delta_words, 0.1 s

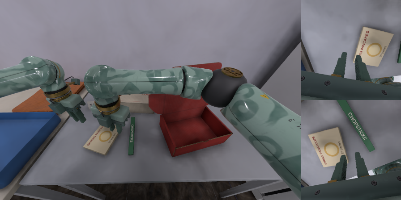R -133 336 225, -7 100 2, 95 7 -29, 21. L -299 335 273, 7 100 -2, 96 -7 -28, 21. Base. Head 0 40. Camera 445, 0 64 76, 100 0 0

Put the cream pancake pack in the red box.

R left 1 down 49 away 1 tipaway 0 L right 1 down 49 B500500500
